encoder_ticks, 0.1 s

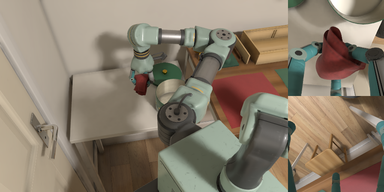R joints 89 4 -78 107 -133 127 148, 378 59 154, 0 0 -100, 0 100 0, 142, tips 0 -82 147, 71 41 147, -71 41 147. L joints 92 26 82 123 45 117 98, 134 572 141, 0 0 -100, 30 -95 0, 24, tips 0 19 147, 18 -11 146, -18 -10 146. Torso joints 291. Base. Camera -197 -73 884, 30 58 -75, 87 -50 -4
3059,2097,1160,3268,537,3494,3730,142,0,-82,147,71,41,147,-71,41,147,3096,2348,2977,3450,2562,3383,3165,24,0,19,147,18,-11,146,-18,-10,146,291,0,0,2048

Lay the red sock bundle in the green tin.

3059,2097,1160,3268,537,3494,3730,142,0,-82,147,71,41,147,-71,41,147,3113,2237,2971,3486,2550,3367,3139,23,0,19,147,18,-10,146,-17,-9,145,291,0,0,2048
